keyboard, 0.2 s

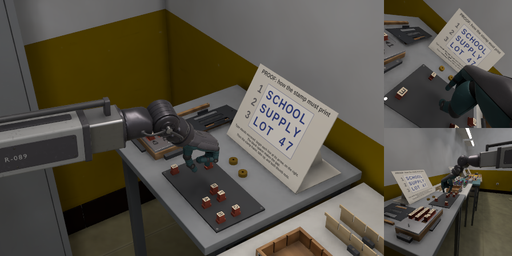R -10 889 1135, 0 100 1, 85 0 53, 9, tips 15 28 122, 16 68 123, 6 36 87, -9 31 78, -19 32 71. Base. Camera 963, -2 56 83, 100 4 0

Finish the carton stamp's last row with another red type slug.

> d25 f3 s32
